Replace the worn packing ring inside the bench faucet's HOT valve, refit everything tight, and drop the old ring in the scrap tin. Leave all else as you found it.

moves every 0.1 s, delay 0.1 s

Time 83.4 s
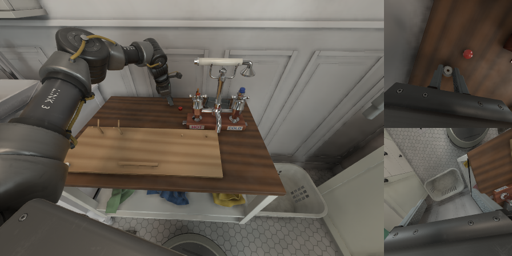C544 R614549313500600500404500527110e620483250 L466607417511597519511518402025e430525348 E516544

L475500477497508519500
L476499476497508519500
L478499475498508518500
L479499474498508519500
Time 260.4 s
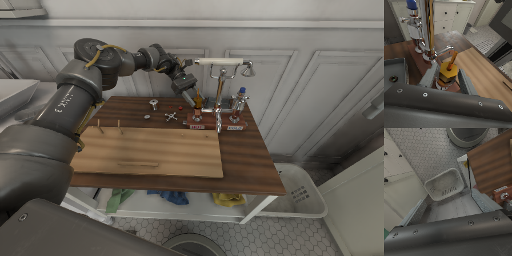C544 R614549313500600500404500527110e620482250 L506583381560553440430500429051e435533350 E516544

L501499500500496500500
L501500501500488500500
L500501501500477500500
L500500501500465500500
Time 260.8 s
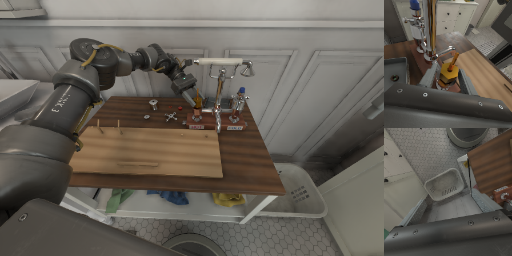C544 R614549312500600500404500527110e619482250 L506583381564553444434500425051e430533350 E516544

L500499502500456500500
L499498503500450500500e422518478
L499498504500448500500
L500498503500447500500
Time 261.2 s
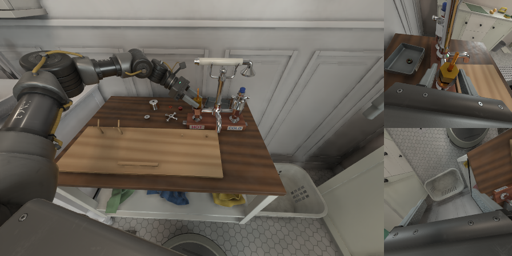C544 R614549312500600500404500527110e620482250 L506583382584553491490500400051e397539342 E516544

L500499503500447500500
L499500503501446500500
L498500503501447500500
L498499502501455500500
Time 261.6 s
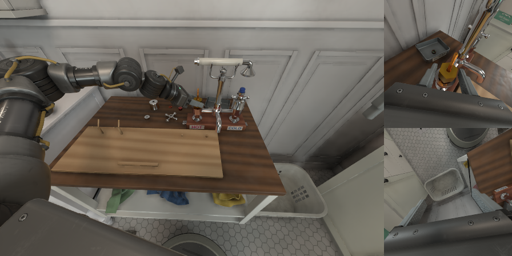C544 R614549312500600500404500527110e620482250 L506583383569554548558499418051e399536342 E516544

L499498503501462500500
L499498503501467501500
L499499502501471501500e586454500
L498498502501477501470e575458492
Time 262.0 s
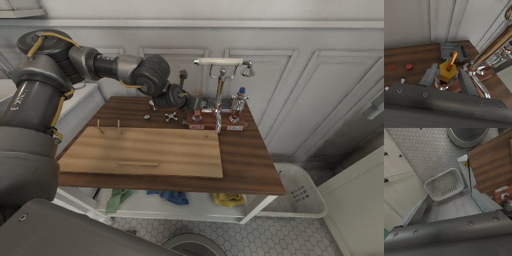C544 R614549312500600500404500527110e620482250 L505583384542553573587499451051e418525346 E516544

L498498502501486501500
hold
hold
hold
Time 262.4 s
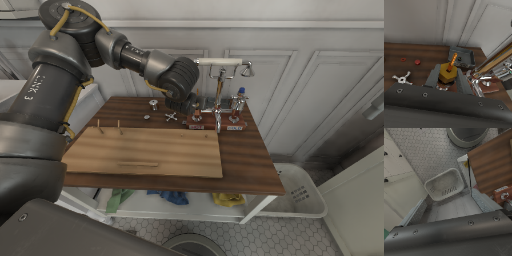C544 R614549312500600500404500527110e620483250 L505582384526552581595500470036e437515344 E516544

hold
L500501500500503501500
L501501499499511501500
L502502499499520501500
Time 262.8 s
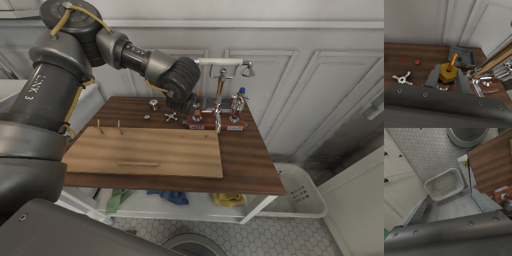C544 R614549312500600500404500527110e620483250 L505582384526552581595500469036e437515344 E516544

L502503499499527500500e421536501
L502502499499531500500
L502503499498536500500
L502502498498542500500
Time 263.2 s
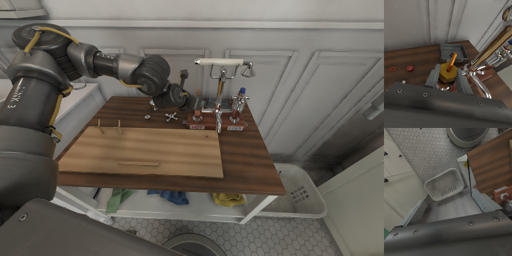C544 R614549313500600501404500527110e621483250 L506583384554553566577501436036e405531344 E516544

L502502498499547500500
L502502498499550499500e481518494
L502502497499552499500
L501502497499552499500
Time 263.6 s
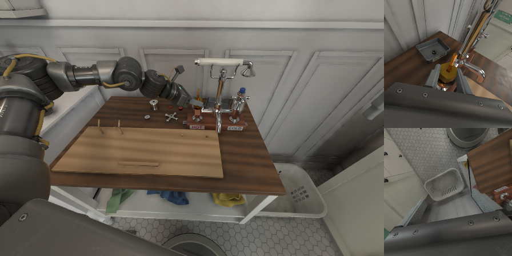C544 R614549313500600500404500527110e620483250 L506582383579554528533501406036e394538340 E516544

L501503497499551499500
L500503498499550499500
R499499500 L499503498499546500500
L499502499499537500500
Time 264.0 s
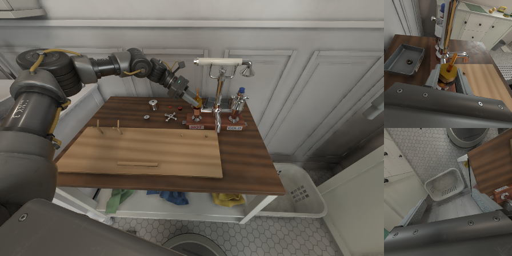C544 R614549312500600500404500527110e620482250 L505582381577553464457501410036e417534348 E516544

L499502500499527500500
L499501500499515500500
hold
R499500500 L500501501
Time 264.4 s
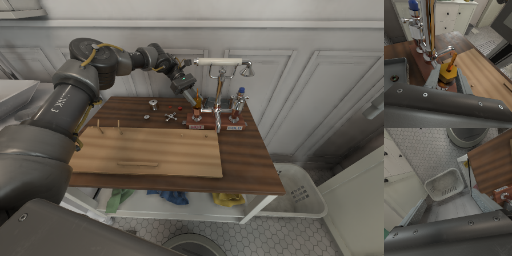C544 R614549313500600500404500527110e619482250 L505582381561553441431501428036e433533350 E516544

hold
hold
L500501501499500501515
hold
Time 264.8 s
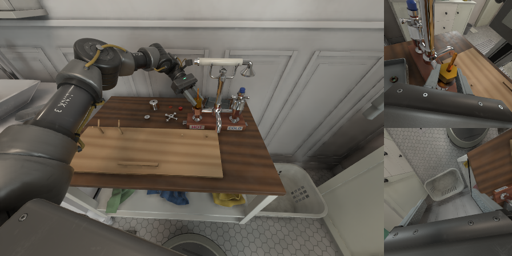C544 R614549312500600500404500527110e620483250 L506582381561553441430501429036e435533350 E516544

hold
hold
L500500500500500500500
hold
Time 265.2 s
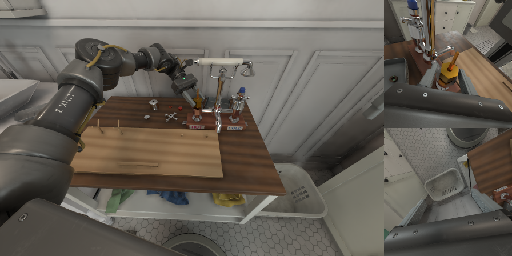C544 R614549312500600500404500527110e620483250 L506583381560553440430500429051e435533350 E516544

L500500500500495500500
L501500501500487500500
L500500501500476500500
L500500501500464500500
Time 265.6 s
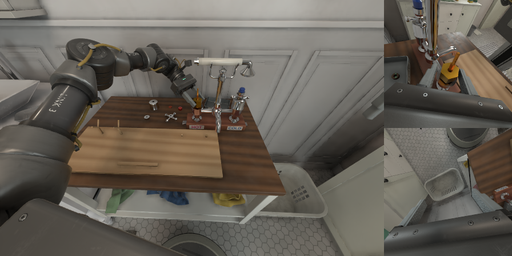C544 R614549312500600500404500527110e620482250 L506583381566553447438500422051e430533350 E516544

L499500502500455500500e413518482
L499499503500449500500
L500497504500447499500
L500497503500447500500
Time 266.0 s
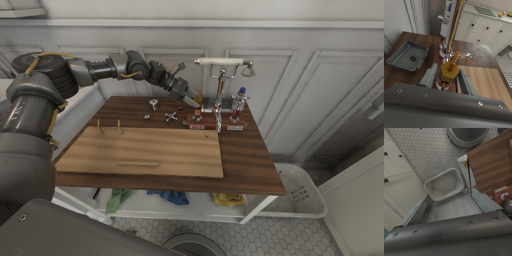C544 R614549312500600500404500527110e620482250 L507583383584554500501500400051e397540342 E516544

L500498503501447500500
L499500503501445500500
L498500503501447500500
L498499502501455500500
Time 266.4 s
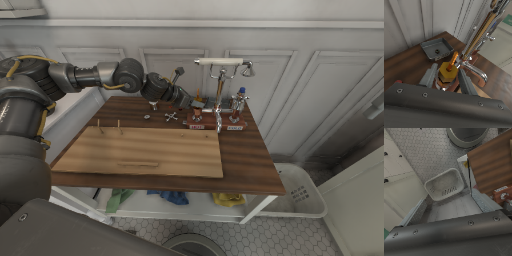C544 R614549312500600500404500527110e620482250 L506583383564554555565499424051e399536343 E516544

L499498502501463500500
L499499502501467501500
L499498502501472501500e586453499
L498498503501478501470e572459492
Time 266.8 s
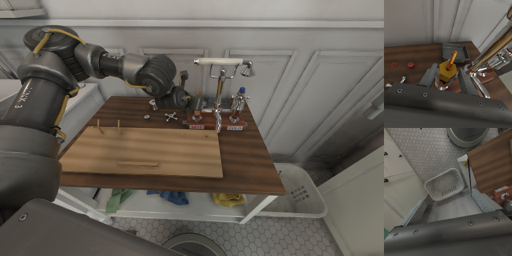C544 R614549312500600500404500527110e620482250 L505583383538553576589499455051e419525346 E516544

L498498503501487501500
hold
L500500500
L500500500500503500500e492498499
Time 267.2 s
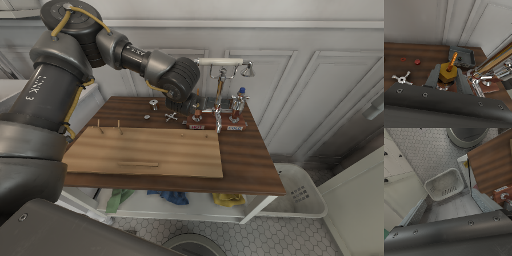C544 R614549312500600500404500527110e620483250 L505583384526553581595500469036e437515344 E516544

L501501500499511500500e466505501
L502501499499521501500
L502502499499528500500
L502502499499531500500
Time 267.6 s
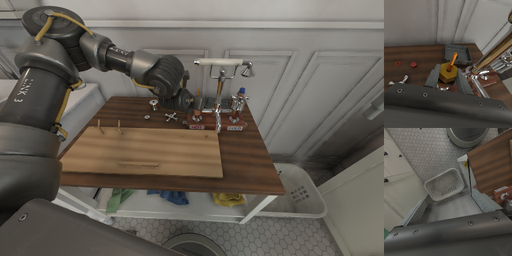C544 R614549312500600500404500527110e620483250 L505583384540553575588501453036e426518345 E516544

L502502499499536500500
L502502498499542500500e438537485
L502501498499547499500
L502501498499550499500
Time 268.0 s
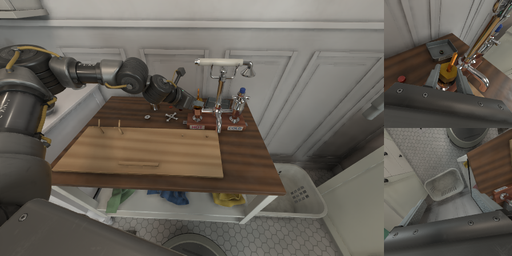C544 R614549312500600501404500527110e621483250 L506583384571554546554501416036e399533342 E516544

L502501497499552499500
L501501497499552499500
L501502498499552499500
L500502498499549499500
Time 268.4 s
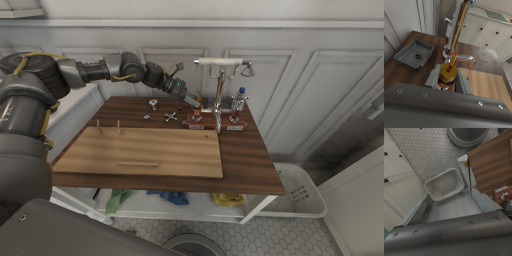C544 R614549312500600500404500527110e620483250 L506583382584554489487501401036e397538342 E516544

R499500500 L499502498499545499500
L499501499499536500500
R498499501 L499501500499526500500
L499501500499513500500
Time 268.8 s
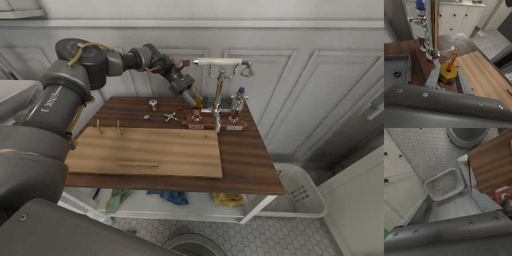C544 R613550313500600500404500527110e619483250 L505583381565553446436501423036e425533350 E516544

L500501501499505500500
R500500499
L500501501
L500500501500500500500
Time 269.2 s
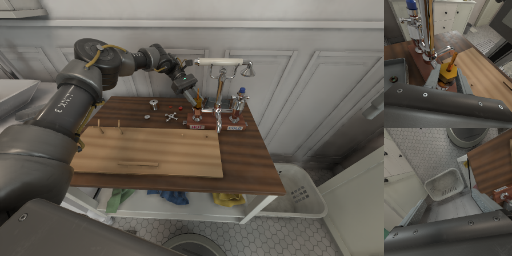C544 R614549312500600500404500527110e620483250 L506583381560553441430501429036e435533351 E516544

R500500501
hold
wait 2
L500500501500500500515
hold
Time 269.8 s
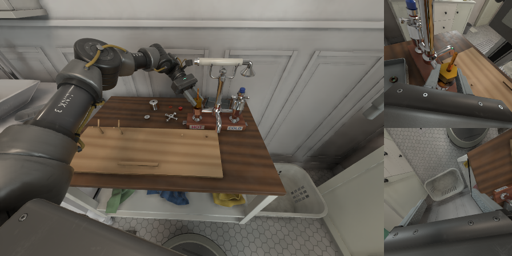C544 R614549312500600500404500527110e620483250 L506583381560553440429501429036e435533350 E516544

hold
hold
hold
L500500499
L501500499499496500500
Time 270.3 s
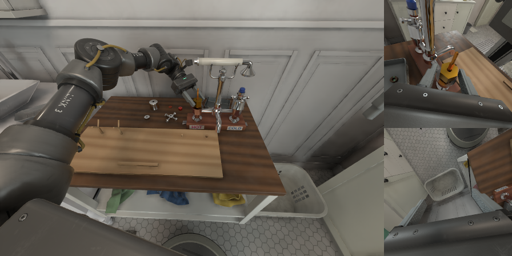C544 R614549312500600500404500527110e620483250 L506583381560553440429501429051e435533350 E516544

L501500501499488500500
R499500500 L500501502499476500500
L499501502500464500500
R498499500 L499500502500455501500
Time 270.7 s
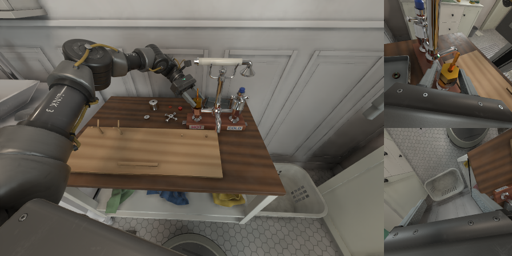C544 R614549312500600500404499527110e619483250 L506583381571553454446500416051e417535348 E516544

R499499499 L500498503501451501500
L500497504501449500500
L501498503501447499500e461507483
L500499503500446499500
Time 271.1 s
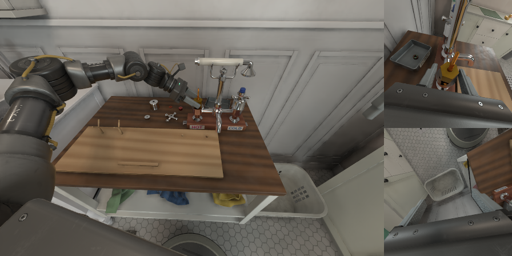C544 R614549312500600500404500527110e620483250 L507583383584554499498500400051e398541343 E516544

L499499503500445500500
L497500503500448500500
R501500501 L497499503501455500500
L498499502501462500500
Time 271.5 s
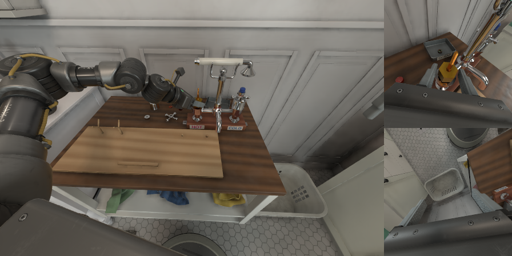C544 R614549312500600500404500527110e620482250 L506583383565554553564499423051e399537343 E516544

L499498502501467501500
L500498502501471501500e587454501
R500500499 L499498503501477501470e576459493
L499498502501486501500
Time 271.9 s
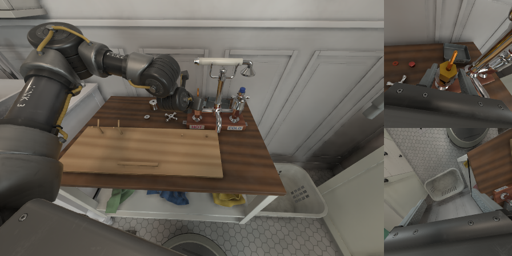C544 R614549313500600500404500527110e620482250 L505583384533553578592499462051e432518346 E516544

hold
hold
hold
hold
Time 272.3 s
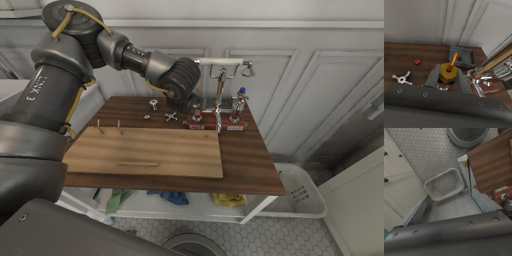C544 R614549312500600500404500527110e620483249 L505583384526553581595500470036e438515344 E516544

L500500499500502500500e496498499
L501500499500506500500e484498499
L501500499500513500500
L502501499499520500500
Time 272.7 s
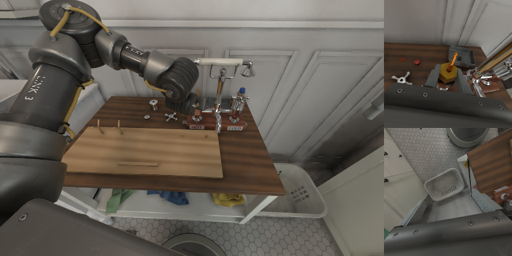C544 R614549312500600500404500527110e620483250 L505583384529553580594500465036e431516345 E516544

L502501498499526500500
L502501498499529500500
L502501498499531500500
L502501498499532499500
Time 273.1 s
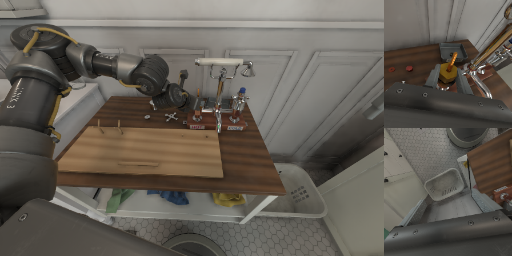C544 R614549312500600500404500527110e620483250 L506583384551553568580501440036e411526345 E516544

L502500498499533499500e459525488
L501500498500534499500
L501500498500532499500
L501500501500493500500
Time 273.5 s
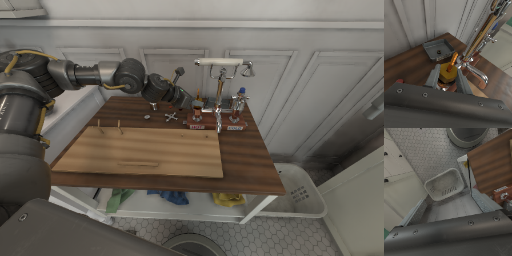C544 R614549312500600500404500527110e620483250 L506583383573553543550501413036e395536341 E516544

hold
hold
hold
hold
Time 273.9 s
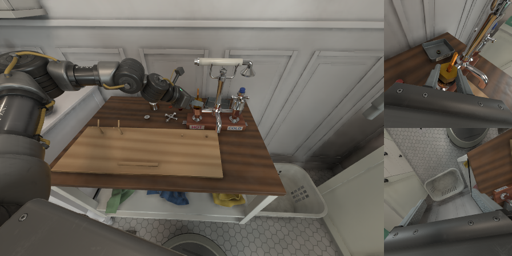C544 R614549312500600500404500527110e620483250 L506583383571553546554500416036e395536341 E516544

L501500500500501500500
L501500500500504500500
L501500500500506500500
L501500500500508500500
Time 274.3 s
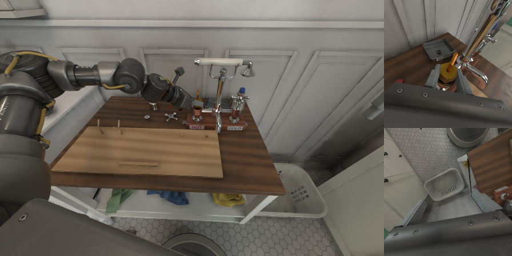C544 R614549312500600500404500527110e620483250 L506583383571553546554500416036e395536341 E516544

hold
hold
hold
L501500500500504500517
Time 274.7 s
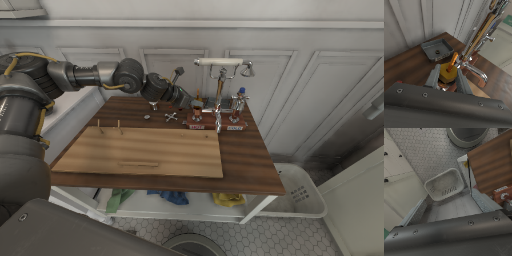C544 R614549312500600500404500527110e620483250 L506583383573553543551500414036e395537341 E516544

hold
hold
hold
L499497500
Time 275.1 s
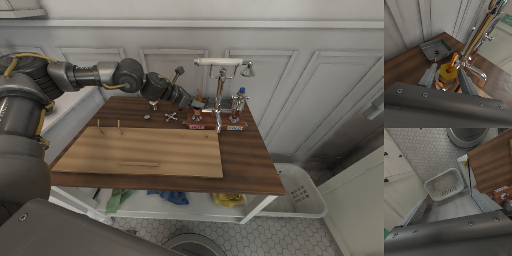C544 R614549312500600500404500527110e620483250 L506583383574553541548500412053e394537341 E516544

L500490500
L500478500
L501464499e501476495
L500454500e501470493
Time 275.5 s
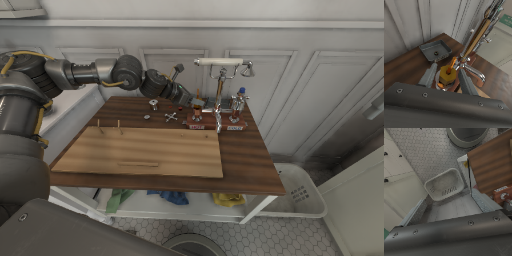C544 R614549312500600500404500527110e620483250 L506578383574553540548500412053e394533340 E516544

L500453500
L492461504500502500509
L481474509500504500500
L467487517500505500500
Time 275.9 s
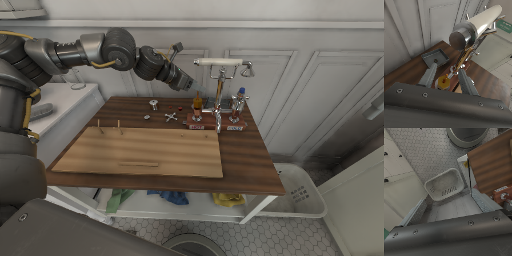C544 R614549312500600500404500527110e620483250 L505562384575553539546500411057e392525337 E516544

L457496523500507500500
L450501527500507500500
L448505528500508500500e477510487
L448508528500508500500
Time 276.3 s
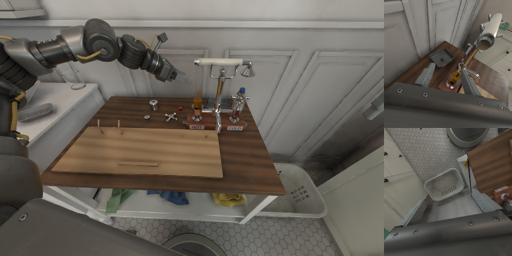C544 R614549312500600500404500527110e620483250 L491560391578553534540500408062e385529333 E516544

L449510527500509500500
L449514527500509500500
L451519526500510500500
L453526524500510500500
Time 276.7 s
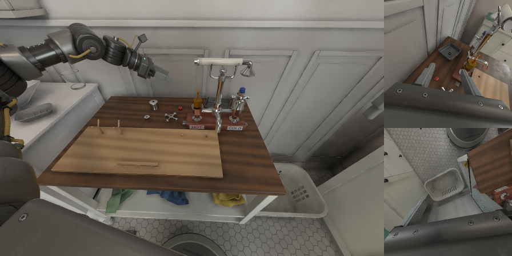C544 R614549312500600500404500527110e620482250 L468564403581553523527500404062e380533330 E516544

L457531522500509500500
L462538520500508500500
L468544517500508500500
L475550512500507501500
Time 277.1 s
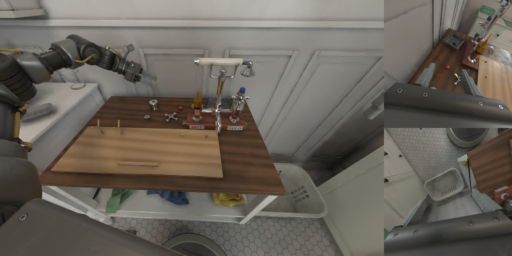C544 R614549312500600500404500527110e620482250 L454575411584553514516500401062e383535333 E516544

L483551508500507501500
L491543504500505500500
L496530501500504500500
L499517500
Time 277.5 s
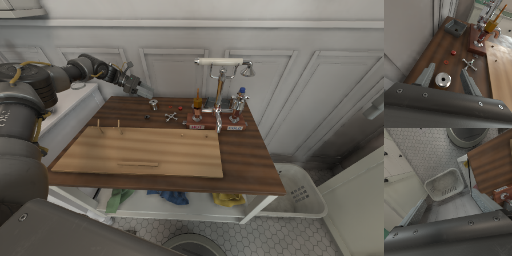C544 R614549312500600500404500527110e620482250 L446593414584553506507500400062e389544339 E516544

L500507500
hold
hold
hold
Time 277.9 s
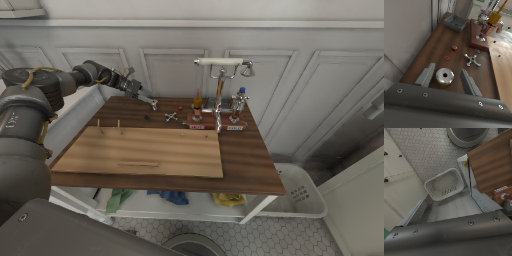C544 R614549312500600500404500527110e620482250 L446598415584553504505500400062e391546340 E516544

L501504500500501500500
L501510501
L501518502500501500500
L501522501
L500521500
